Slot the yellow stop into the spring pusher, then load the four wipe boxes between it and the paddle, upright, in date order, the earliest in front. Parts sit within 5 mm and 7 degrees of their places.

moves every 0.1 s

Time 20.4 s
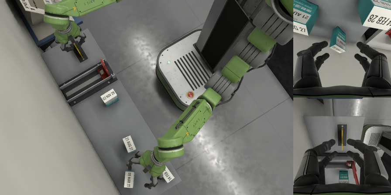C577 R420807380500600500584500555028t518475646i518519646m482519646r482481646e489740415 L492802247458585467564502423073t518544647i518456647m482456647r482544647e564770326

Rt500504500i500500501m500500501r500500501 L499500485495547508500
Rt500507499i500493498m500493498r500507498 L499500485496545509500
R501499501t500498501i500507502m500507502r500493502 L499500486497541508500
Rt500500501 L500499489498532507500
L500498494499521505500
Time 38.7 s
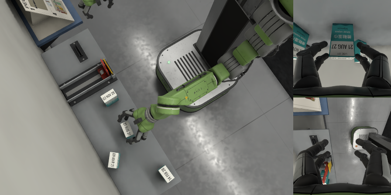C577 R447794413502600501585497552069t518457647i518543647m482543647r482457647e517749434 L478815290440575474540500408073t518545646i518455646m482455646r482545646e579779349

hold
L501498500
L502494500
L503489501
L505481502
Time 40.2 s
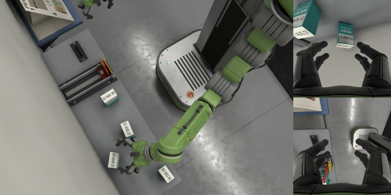C577 R447794413502600501585497552069t518457647i518543647m482543647r482457647e517749434 L474801262435576494510501401073t518545646i518455646m482455646r482545646e564769325

hold
L501500501
hold
L500500501500500500500
hold
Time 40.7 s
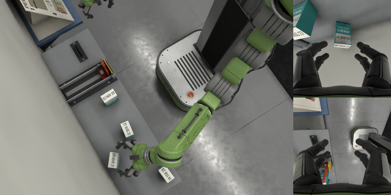C577 R447794413502600501585497552069t518457647i518543647m482543647r482457647e517749434 L474802261435576494508500400073t518545646i518455646m482455646r482545646e563768323

L501499500
L501499500498502501500t500498500i500503500m500503500r500497500
L500500499496505501500t500493500i500510500m500510500r500490500
L500501498494508500500t500497500i500504500m500504500r500496500
L500501497491511500500t500500501i500499500m500499500r500501500
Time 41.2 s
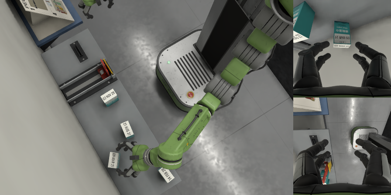C577 R447794413502600501585497552069t518457647i518543647m482543647r482457647e517749434 L474802260434575495501494400063t518540646i518461646m482461646r482539646e563768323

L500502497491511500500t500503500i500496500m500496500
L499502497492509500500
L500500498495506501500
hold
hold
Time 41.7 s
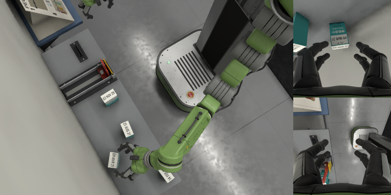C577 R447794413502600501585497552069t518457647i518543647m482543647r482457647e517749434 L474803258433574496487483402069t518543646i518458646m482458646r482543646e563768321

L501500502499500500500
hold
L500499501
L500499501
L500501503
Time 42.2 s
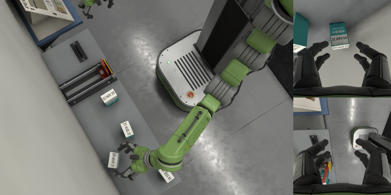C577 R447794413502600501585497552069t518457647i518543647m482543647r482457647e517749434 L473803259433574495487482402069t518543646i518458646m482457646r482543646e563768322

L498504504
L495508505
L492513504
L489517502
L487518501
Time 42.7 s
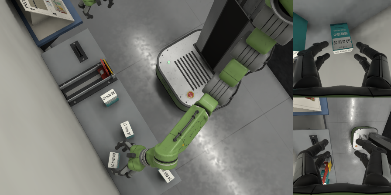C577 R447794413502600501585497552069t518457647i518543647m482543647r482457647e517749434 L470809260433574496487482402069t518543646i518457646m482457646r482543646e561769322

L488516500
L491513500
L495507500
L498503500
hold
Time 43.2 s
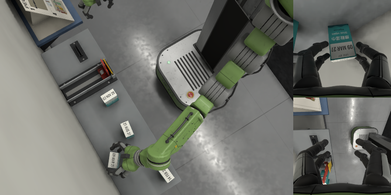C577 R447794413502600501585497552069t518457647i518543647m482543647r482457647e517749434 L465816260433574495487482402069t518543646i518457646m482457646r482543646e558767321

hold
hold
L501498501t500494500i500506500m500506500r500494500
Lt500489500i500510500m500511500r500489500
L501498501t500494500m500509500r500491500
L501498501t500489498i500520497m500518497r500480497
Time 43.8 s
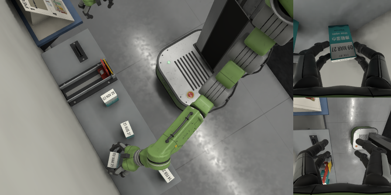C577 R447794413502600501585497552069t518457647i518543647m482543647r482457647e517749434 L465815260433574495487482402058t518536647i518462647m482464647r482538647e558767321

L501497500t500482495i500532492m500529492r500469492
L501496500t500479494i500533490m500530490r500466490
L501494501t500481495m500529491
L501490503
L500481508
